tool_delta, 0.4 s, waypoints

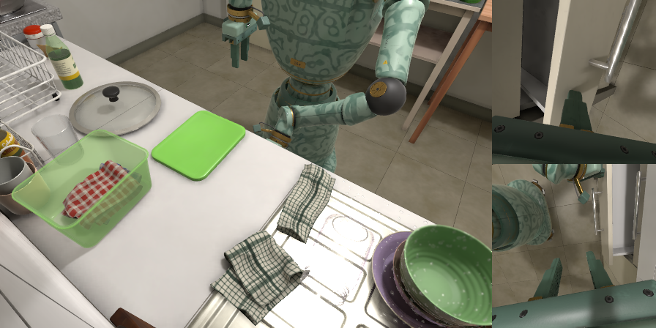R -8 447 816, 0 100 0, -52 0 -86, 40. L 67 743 610, -42 72 -55, 43 69 58, 0. Base. Camera 810, 2 75 66, 100 -2 0

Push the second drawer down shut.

R500500500 L500449548516500500500 B500500500
